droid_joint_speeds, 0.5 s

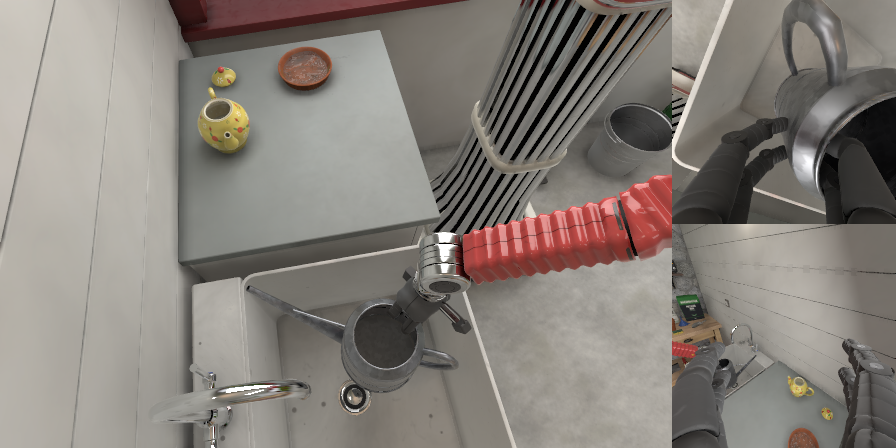R joints 46 58 -9 140 -106 64 -68, 445 -172 1562, 73 64 -24, 67 -74 7, 126, tips 18 -74 147, 18 74 147, -18 74 147, -18 -74 147. L joints 53 56 -91 66 -102 50 45, 474 507 930, 7 6 -100, 87 49 9, 0, tips 19 13 143, 18 -1 144, -18 0 144, -18 12 144. Torso joints 732. Camera 626 667 1713, -4 -44 -90, -98 17 -4

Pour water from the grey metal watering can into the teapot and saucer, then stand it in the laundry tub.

[0.00, 0.00, 0.00, 0.00, 0.00, 0.00, 0.00, 0.00, 0.000, 0.000, 0.000, 0.000, 0.000, 0.000, 0.000, 0.000, 0.000, 0.000, 0.000, 0.000, -0.02, 0.00, 0.04, 0.01, -0.05, 0.02, 0.03, 1.00, 0.000, 0.000, 0.000, 0.000, 0.000, 0.000, 0.000, 0.001, -0.003, 0.000, 0.000, -0.002, -0.020]
